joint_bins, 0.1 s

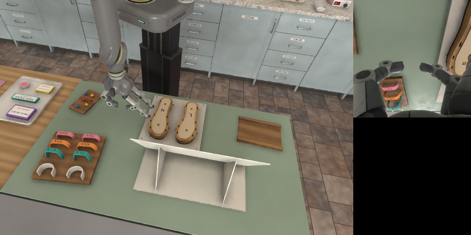R joints -21 47 3 131 -46 3 -44, 391 149 92, 0 0 -100, -35 94 0, 34, tips 0 -30 158, 30 124 157, 0 27 160, -30 125 157. Torso joints 958. Base. Camera 882 714 847, -58 -33 -75, -55 83 6

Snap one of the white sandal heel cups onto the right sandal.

128 128 128 128 128 128 128 57 128 128 128 128 128 128 128 128 128 128 128 128 128 128 128 132
